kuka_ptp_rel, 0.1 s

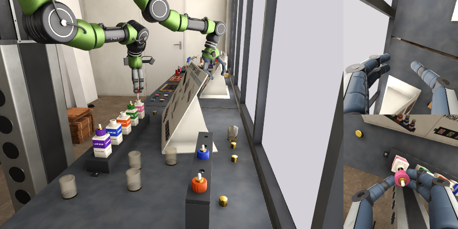R joints -69 9 84 29 -71 125, 213 239 168, 3 -7 -100, 50 -86 8, 19, tips 0 -18 144, 12 19 146, -12 18 146. L joints 37 34 49 -7 -103 -29, 554 559 180, 34 -1 -94, -93 -17 -34, 40, tips 0 29 146, 12 -28 147, -12 -28 147. Torso joints 819. Base. Camera 550 -711 377, -18 93 -32, 98 18 -2

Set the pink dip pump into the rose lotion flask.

R: PTP_REL {A1 0.00, A2 0.17, A3 -1.38, A4 0.24, A5 1.05, A6 -0.65}
R: GRIP(3.7)
L: PTP_REL {A1 0.00, A2 -0.02, A3 0.05, A4 0.00, A5 -0.02, A6 0.00}
L: GRIP(40.2)
